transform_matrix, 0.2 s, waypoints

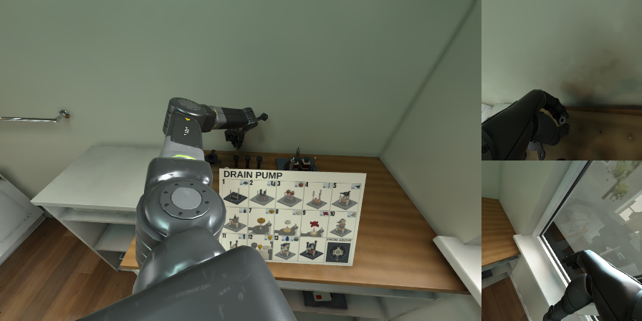R 442 -210 1308, 0 0 -100, 100 0 0, 96, tips 15 -12 123, 21 106 124, 4 106 125, -13 107 122, -28 104 102. L 332 778 927, 0 0 -100, 13 -99 0, 6, tips 16 -36 124, 24 -59 125, 6 -55 125, -10 -40 61, -21 -41 55. Base. Head 65 41. Camera 27 79 1486, 32 69 -65, 91 -42 0
right matrix: 0.000 1.000 -0.001 0.442 1.000 0.000 -0.002 -0.210 -0.002 -0.001 -1.000 1.308; gripper: 0.096; thumb: 0.015 -0.012 0.123; index: 0.021 0.106 0.124; middle: 0.004 0.106 0.125; ring: -0.013 0.107 0.122; little: -0.028 0.104 0.102
left matrix: 0.992 0.127 0.001 0.332 0.127 -0.992 0.001 0.778 0.001 0.000 -1.000 0.927; gripper: 0.006; thumb: 0.016 -0.036 0.124; index: 0.024 -0.059 0.125; middle: 0.006 -0.055 0.125; ring: -0.010 -0.040 0.061; little: -0.021 -0.041 0.055
base: 0.000 0.000 0.000
head: 1.136 0.712

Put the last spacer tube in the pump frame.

right matrix: 0.000 1.000 0.001 0.442 1.000 0.000 -0.002 -0.211 -0.002 0.001 -1.000 1.308
left matrix: 0.997 0.080 0.004 0.344 0.080 -0.997 0.007 0.767 0.005 -0.007 -1.000 0.964; gripper: 0.000; thumb: 0.016 -0.047 0.121; index: 0.022 -0.053 0.123; middle: 0.006 -0.048 0.122; ring: -0.010 -0.040 0.059; little: -0.021 -0.041 0.053
